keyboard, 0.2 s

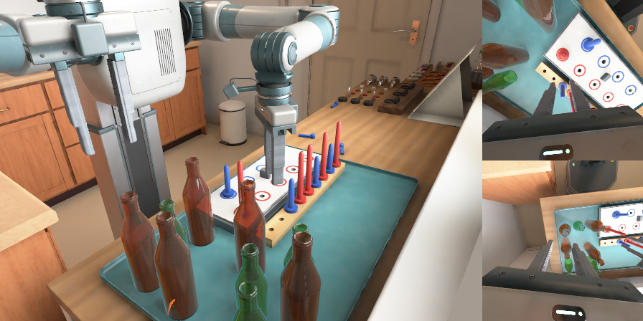R -202 185 436, 0 100 0, 79 0 61, 50. L 55 368 627, 0 100 0, -22 0 97, 36. Base. Camera 498, -2 47 88, 100 5 0

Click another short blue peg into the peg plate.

L> d20 r2 w1
